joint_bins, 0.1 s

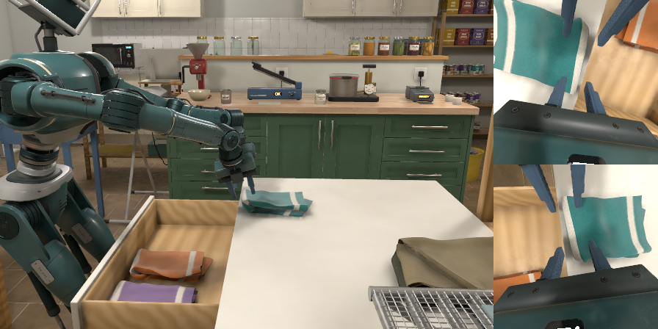R joints 88 24 -109 71 -74 44 -57, 591 -60 860, 20 41 -89, 96 8 25, 47. L joints 64 16 -66 68 66 -75 -43, 583 29 856, 17 -30 -94, -99 -6 -16, 34. Torso joints 388. Base. Camera 664 -1319 1312, -5 96 -28, 100 5 0

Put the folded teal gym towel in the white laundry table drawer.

126 127 128 125 128 127 126 109 127 127 128 125 127 130 126 80 128 128 128 128
